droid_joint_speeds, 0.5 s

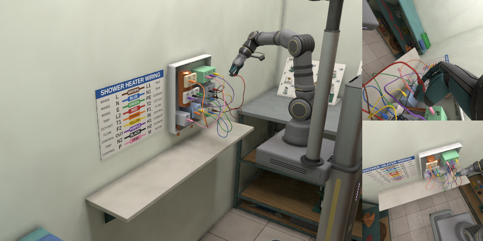R joints -2 4 -27 96 -133 -87 50, 439 -23 378, 34 9 -93, -6 100 8, 2, tips 16 28 90, 15 48 92, 5 38 53. Torso joints 589. Base. Camera -478 1497 835, 59 -72 -37, -77 -63 1

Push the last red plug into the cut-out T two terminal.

[-0.17, 0.01, 0.15, 0.01, 0.03, 0.24, 0.13, 1.00, 0.000, 0.000, 0.000, 0.000, 0.000, 0.000, 0.000, 0.000, 0.000, 0.000, 0.000, 0.000, 0.000]
